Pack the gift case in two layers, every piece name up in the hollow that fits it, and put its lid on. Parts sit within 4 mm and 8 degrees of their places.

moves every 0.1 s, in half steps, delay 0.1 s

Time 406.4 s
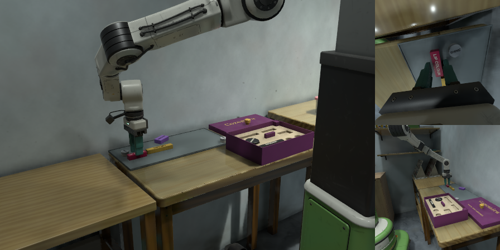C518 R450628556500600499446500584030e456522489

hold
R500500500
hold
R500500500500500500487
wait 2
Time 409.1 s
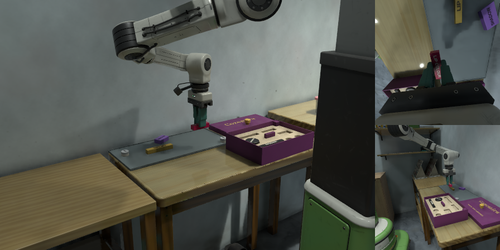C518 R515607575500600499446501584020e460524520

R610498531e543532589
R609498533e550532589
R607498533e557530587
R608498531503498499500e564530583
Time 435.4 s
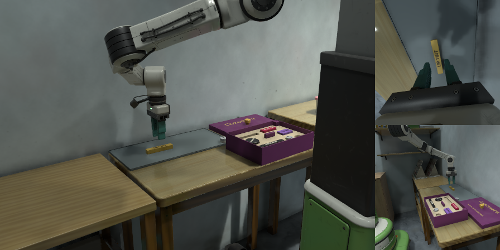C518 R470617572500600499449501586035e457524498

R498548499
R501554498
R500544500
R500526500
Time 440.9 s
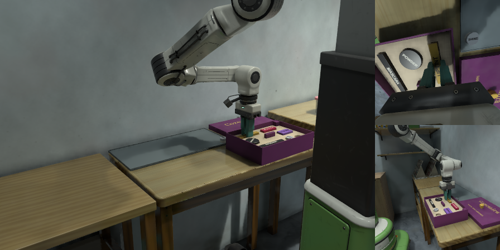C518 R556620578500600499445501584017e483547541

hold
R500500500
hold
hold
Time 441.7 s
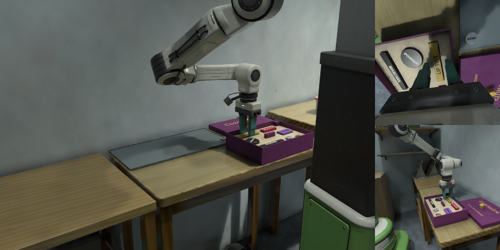C518 R556617578500600500445501584038e482546542

R490418505
R476442515
R457478527
R440516541e477482481
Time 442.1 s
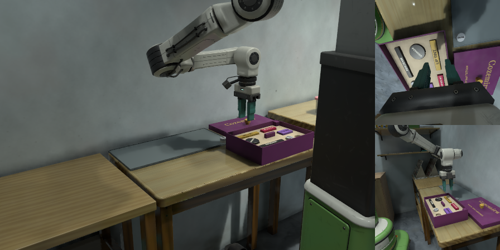C518 R553602580500600500445500584038e479539543

R430544544e481492476
R427558545e487502476
R441560537e495510484
R462552523
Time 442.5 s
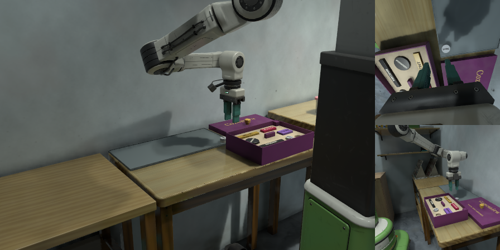C518 R538611590500600499445501584038e475538538

R481534512
R492516506
hold
hold
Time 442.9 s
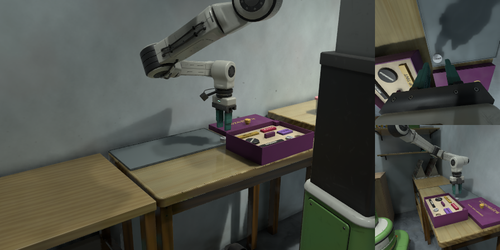C518 R534617592500600500445501584038e475539537

hold
R501512498
R501528498
R500540500
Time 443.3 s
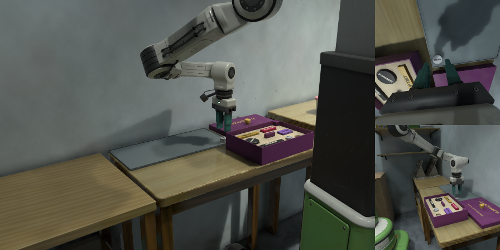C518 R534619592500600499445501584038e475540537

R500542500
R501536498
R501526498
R500514500
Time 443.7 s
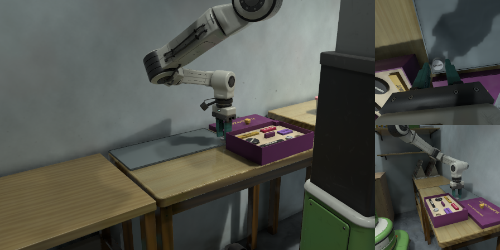C518 R534627592500600500445501584038e477544536

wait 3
R500498500500500500487
hold
hold
R500500500
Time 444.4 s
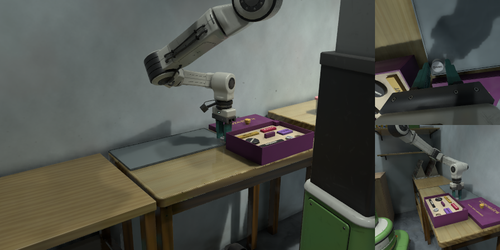C518 R534628592500600500445501584038e478545536

hold
hold
R500488500
R502468501
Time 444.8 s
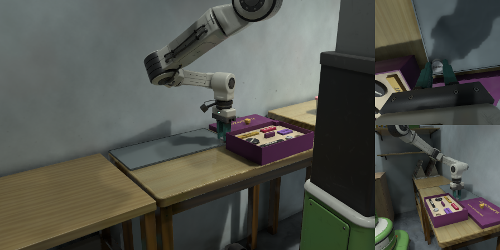C518 R534627592500600500445501584028e478544536

R509446499
R521430494
R539426490e498472525
R560434485e511480536
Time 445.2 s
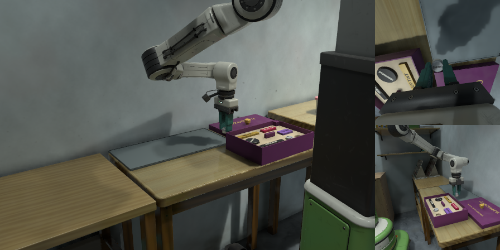C518 R537616591500600500445500584028e476541537

R578450482e526494543
R592464479e540506550
R601476476
R604488474
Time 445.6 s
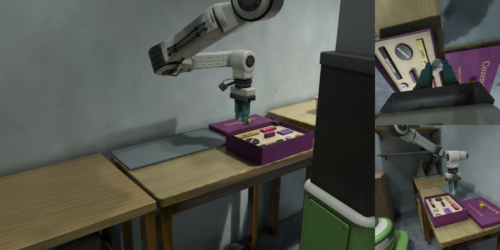C518 R554606587500600500445500584028e481539546

R606496475
R606500475
R606502475
R603504476
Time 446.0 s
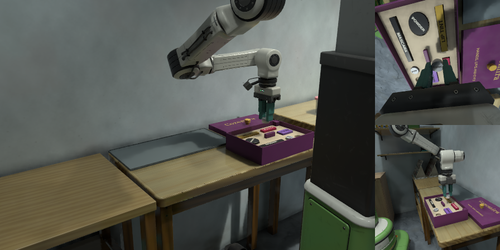C518 R577605582500600499445501584028e495544556

R604506474e588516541
R603508476
R587514479
R560524485
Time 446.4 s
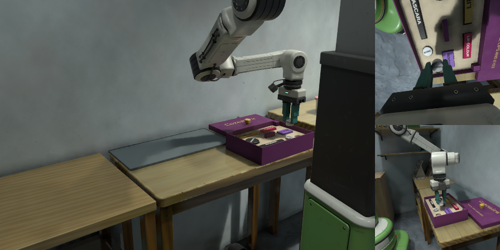C518 R600607576500600499445500584028e518550566

R532522492
hold
R502500501
hold
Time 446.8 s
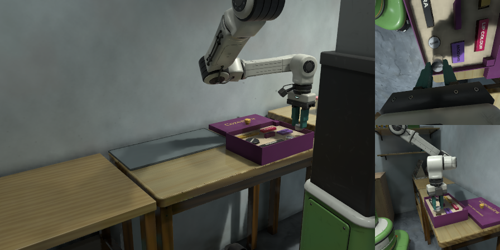C518 R605610575500600500445501584028e522551566

R500500500
R500506500
R502516501
R502524501
R502530501
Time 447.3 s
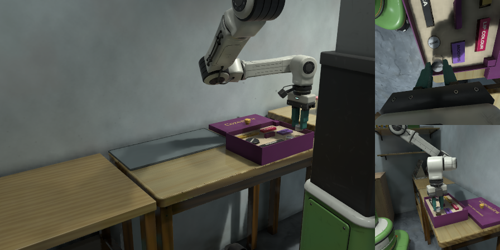C518 R605612575500600500445501584028e522552565

R500528500
R500524500
R500518500
R501514498
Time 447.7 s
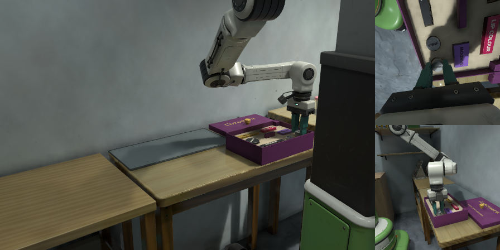C518 R605618575500600499445501584028e523554564

R500508500
hold
R500500500
hold
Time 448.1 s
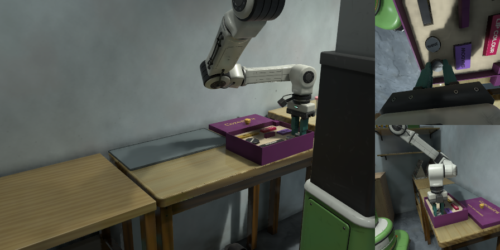C518 R605620575500600500445501584028e523555563

hold
R500498500498500499507
hold
R500500500500500500500
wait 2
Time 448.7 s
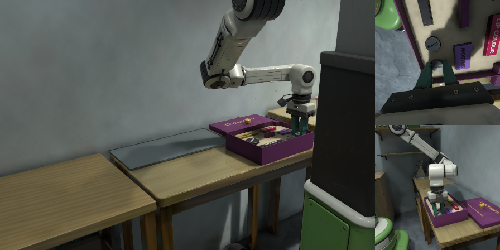C518 R605620575501600499445501584031e523555563

hold
R500486500
R499464502
R497446508500492500500e494478517
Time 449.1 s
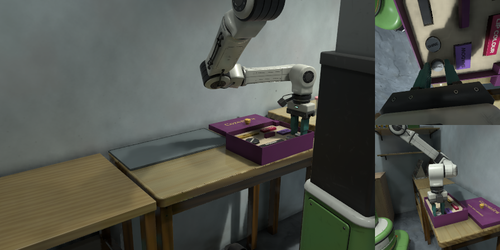C518 R605619575501600499446501584035e523555563

R491438514500480500500
R483440526500470500500
R478450533500464500500
R473464542500462500500
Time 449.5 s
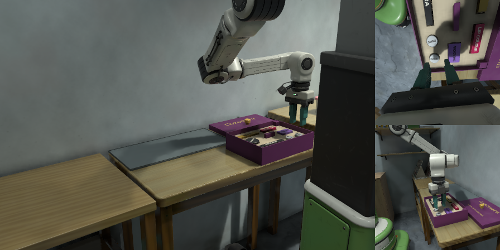C518 R602606579501600499433501574035e520550566

R470476545500462500500
R466484550499462502500
R466490550499462502500
R465496552500462500500e484494497
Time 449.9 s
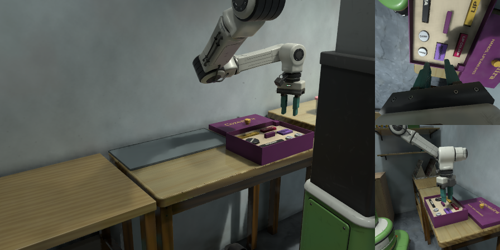C518 R597601588501600499417501555035e517550565

R465500552502462501500
R465504552502462501500
R466506550500462500500
R464508549500462500500
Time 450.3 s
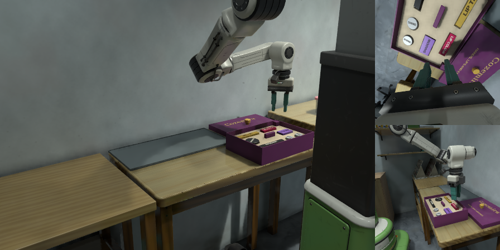C518 R590601599501600500405501530035e514549564

R466510550500462500500
R466510550500462500500
R466510550502462501500e497496503
R466510550502462501500
